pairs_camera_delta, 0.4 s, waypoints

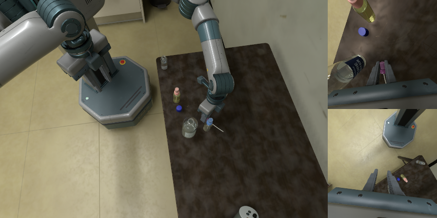R -194 -83 649, 4 39 92, 61 -74 29, 35. L 189 40 936, -4 49 87, 69 -62 38, 17. Camera 903, -4 -39 -92

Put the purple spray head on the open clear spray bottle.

R: position x=+0 y=+0 z=+0 rotation rx=-0.1 ry=+0.0 rz=+0.0 | L: position x=+3 y=-36 z=-56 rotation rx=-0.8 ry=-5.5 rz=-1.6 grip=-3
